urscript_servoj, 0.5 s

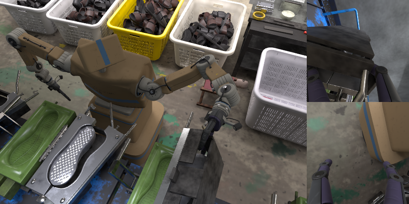R joints 18 113 -82 130 -11 1 25, 81 -436 362, -12 30 -95, 35 91 24, 126, tips 0 -74 146, 0 74 147. L joints 65 133 -30 89 -4 39 -62, 435 584 992, 98 -15 -10, 9 -11 99, 96, tips 0 8 147, 0 -104 128. Torso joints 56. Camera 816 571 1694, -56 -23 -80, -39 92 0
servoj([0.3200, 1.9677, -1.4287, 2.2715, -0.1838, 0.0103, 0.4366]) # right
rq_move(0) # right
set_thumb([0.000, -0.074, 0.146]) # right
set_index([0.000, 0.074, 0.147]) # right
servoj([1.1260, 2.3292, -0.5249, 1.5616, -0.0754, 0.6885, -1.0761]) # left
rq_move(62) # left
set_thumb([0.000, 0.008, 0.147]) # left
set_index([0.000, -0.104, 0.128]) # left
set_torso([0.056])

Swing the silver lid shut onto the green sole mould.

servoj([0.3201, 1.9680, -1.4314, 2.2703, -0.1804, 0.0121, 0.4341]) # right
servoj([1.1626, 2.3900, -0.5217, 1.6820, -0.0895, 0.6108, -1.0699]) # left
rq_move(70) # left
set_thumb([0.000, 0.005, 0.139]) # left
